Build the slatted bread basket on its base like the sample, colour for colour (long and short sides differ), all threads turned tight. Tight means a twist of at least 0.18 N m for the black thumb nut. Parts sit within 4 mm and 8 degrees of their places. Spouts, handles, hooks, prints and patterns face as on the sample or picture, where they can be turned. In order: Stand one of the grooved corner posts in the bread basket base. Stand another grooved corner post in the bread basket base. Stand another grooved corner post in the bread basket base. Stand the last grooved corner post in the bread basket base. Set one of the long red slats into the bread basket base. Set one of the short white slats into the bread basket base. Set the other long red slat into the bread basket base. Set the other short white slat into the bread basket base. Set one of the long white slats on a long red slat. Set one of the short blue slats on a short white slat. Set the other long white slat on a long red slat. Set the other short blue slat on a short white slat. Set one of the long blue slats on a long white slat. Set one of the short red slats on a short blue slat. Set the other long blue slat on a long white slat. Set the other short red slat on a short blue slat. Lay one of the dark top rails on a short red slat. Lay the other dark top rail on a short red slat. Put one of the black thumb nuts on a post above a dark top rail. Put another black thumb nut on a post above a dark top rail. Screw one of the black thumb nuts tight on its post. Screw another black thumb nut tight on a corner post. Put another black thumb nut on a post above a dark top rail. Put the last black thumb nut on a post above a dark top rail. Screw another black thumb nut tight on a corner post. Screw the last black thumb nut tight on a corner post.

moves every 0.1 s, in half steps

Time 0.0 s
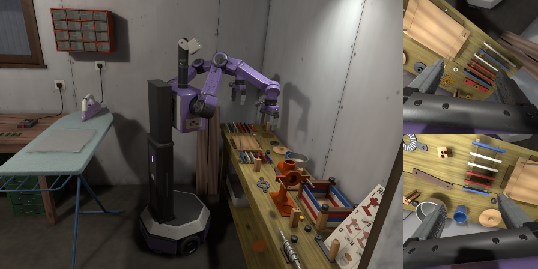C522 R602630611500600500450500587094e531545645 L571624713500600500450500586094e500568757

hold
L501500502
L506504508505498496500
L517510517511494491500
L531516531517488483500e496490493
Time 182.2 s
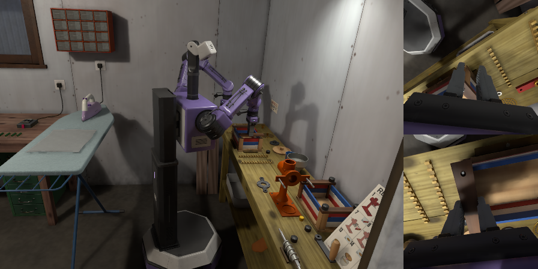C522 R587660653500600500491500600027e568566581 L551651717500600500563500578024e485548701

hold
hold
hold
R500508500
R500516500498500501500
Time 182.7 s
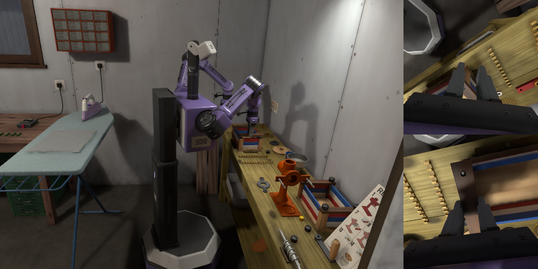C522 R587661653500600500491500600027e568566581 L551651717500600500563500578024e485548701

R500524500
R500524500
R500518500
hold
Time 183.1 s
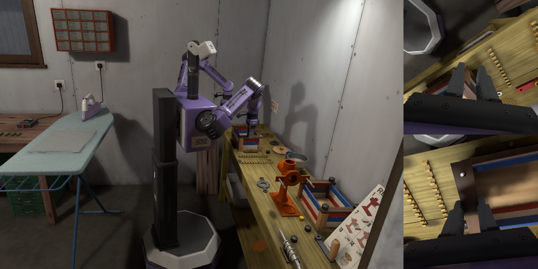C522 R587665653500600500491500600027e569568582 L551651717500600500563500578024e485548701

hold
hold
R499502498500500500515 L516500484500498500524
R499498498e503502495 L531500466
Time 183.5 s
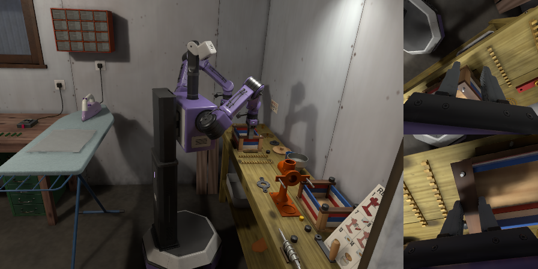C522 R586665653500600500491500600042e568568582 L552651716500600500562500578048e485548701

R500480497e501496489 L555500441500496500500
R505458493500500500506e500486479 L574502420500496500500
R518438472500494500500 L589502404500496500500
R535430445500488497500 L597502395500496500500
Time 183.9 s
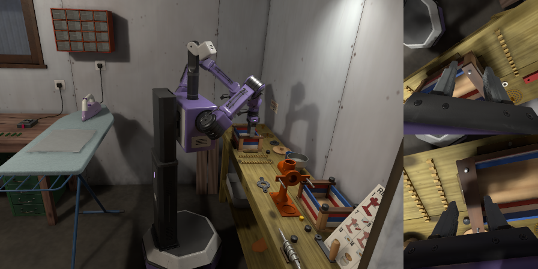C522 R588659651500600500490500599048e569566579 L564651704500600500561500579048e494547696

R555446413502480496500 L601504390500494500500
R568468388501474494500 L604504387499494498500
R577488373501470494500e529488385 L604504387499494498500
R580498371501468494500e529500379 L604504387499494498500
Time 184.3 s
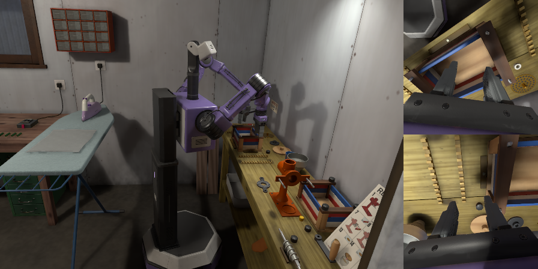C522 R598653634503600501476500597048e571561564 L580652687499600500558500581048e509549687

R581500369501468494500e527508376 L602504388499494498500
R581502369502468493500e518514378 L602504388499494498500
R580500368502468493500e512520378 L604502387499494498500
R580500368502468493500e508526379 L605502389
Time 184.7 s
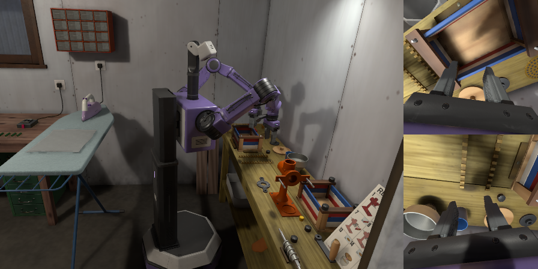C522 R611653613506600504459499591048e575563545 L596652670499600500556500583048e522555677

R580500368502470493500e502532381 L605504389500494497500
R581500367502470493500e497540385 L602512391500494497500
R580502368502470493500e493546389 L594536398500494497500e574590446
R581500369503468495500e489552397 L585562408499494498500e574606467
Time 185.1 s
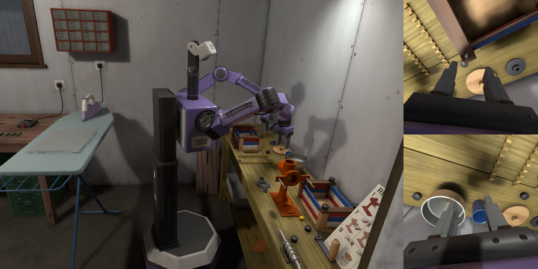C522 R624653592509599507444499583048e575569525 L611655652500600500553500585048e534566667

R581500369503468495500e487554404 L564592433499494498500e566610489
R580500371503470495500e485556413 L542608460499492498500e554602505
R580502371503470495500e484558422 L521604482e536580509
R580506371503468495500e487558435 L509584495e522556508
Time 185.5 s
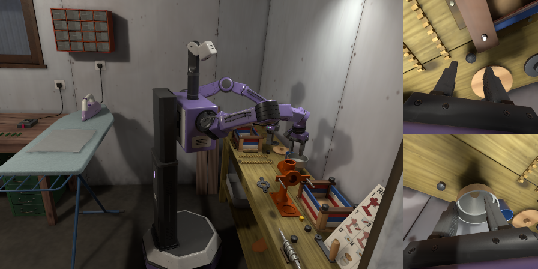C522 R637653572510599511431499572048e572578511 L618671645499600500550501587048e543582666

R579526379505464493500e495560450 L503552500
R575554396505462493500e504562468
R562586430505462493500
R546608464505464493500
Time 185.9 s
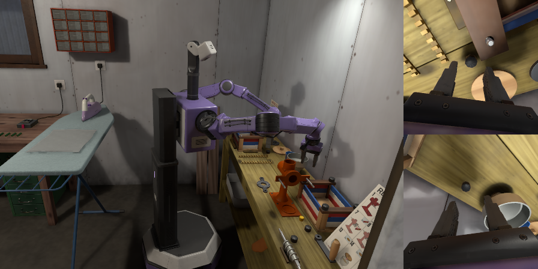C522 R647660557510598516419499559048e572587504 L618676645500600500550500587048e544586666

R529604491505472496500
R516584507503480497500
R509552511503488497500
hold
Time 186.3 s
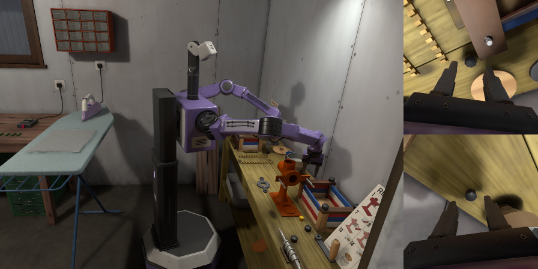C522 R651675556509598519412499547048e576593507 L618676645500600500550500587048e544586666

R501508504500498497500
hold
R498500501
L500500500
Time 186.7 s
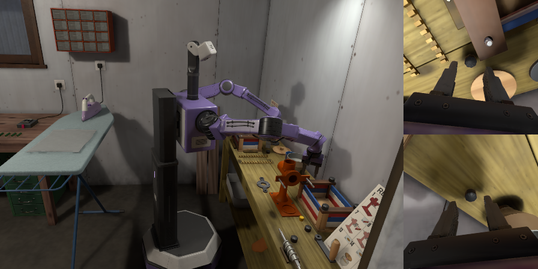C522 R651675556510598519411500546048e576593507 L618676645500600500550500587048e544586666

R500510503500498500490 L500512500500498500490
R502530506500494500500 L497530500500496500500
R503548510500492500500 L497548500e511530507
R506560513 L497558500500496500500e511536509
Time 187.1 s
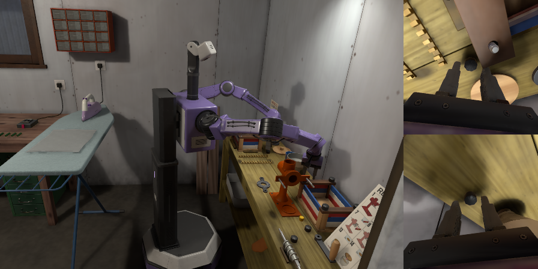C522 R651680557510598519410500544038e578594508 L618680645500600500548500587038e545588666

R505552512 L500554500e511538509
R505538509 L498540501
R501522504 L498524501
hold
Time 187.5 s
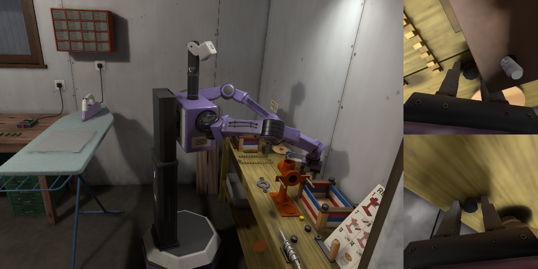C522 R652686559509598520410500543038e580597511 L618687645500600500548500588038e546593667

hold
hold
R500500500500500500462 L500500500500500500462
hold
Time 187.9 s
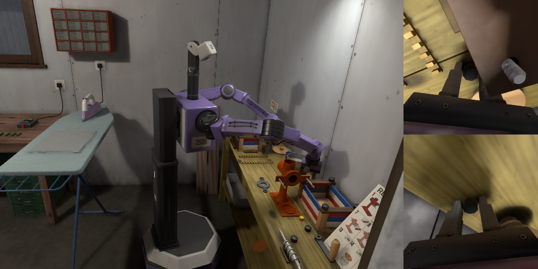C522 R652686559510598520410500543026e580597511 L618687645500600500548500588026e546594667

hold
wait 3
R498480501 L500478500
R498456501500498500500 L500454500
R498420501500494500500e486482483 L500416500500498500500
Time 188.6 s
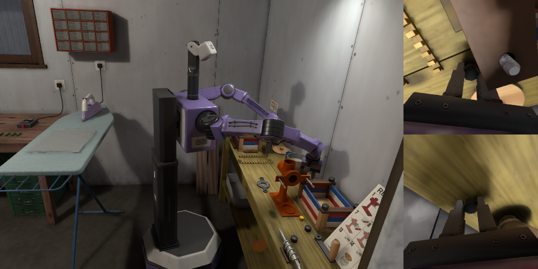C522 R652684559510598520410500543025e580596510 L618685645500600500547500588025e546592667

R498394501500486500500e483474483 L497388500500496500500
R497376503500474500500e483470486 L495364504500490500500
R495372507500462500500e486468493 L490358513501488502500
R488382520500454500500e491470502 L475372539501484502500
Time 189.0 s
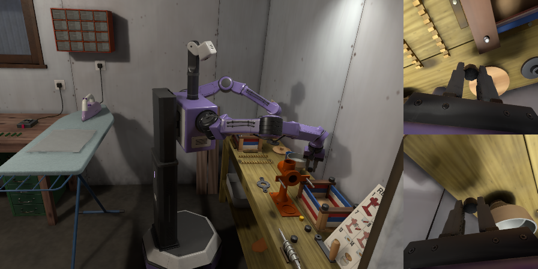C522 R651667559507598521405500533025e577592508 L618666646501600500544500590025e542581668

R480398538500450500500e498474510 L457394567501482502500
R468426561498448501500 L439430598500482500500
R458450584498448501500 L427460618498482501500
R448472603498448501500 L420482629498482501500
